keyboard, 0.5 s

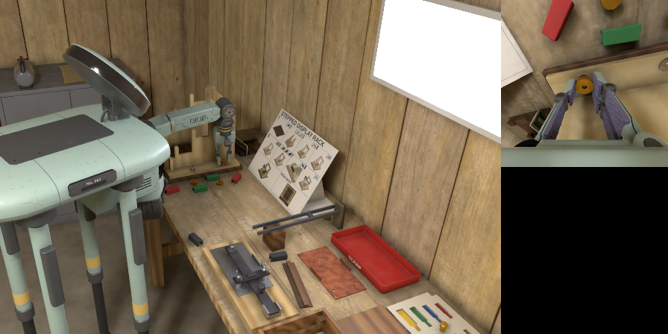R -79 989 1867, -3 99 14, -98 0 -21, 28. Base. Camera 1051, 2 48 88, 100 -4 0

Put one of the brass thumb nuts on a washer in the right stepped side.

> e19 j3 x5
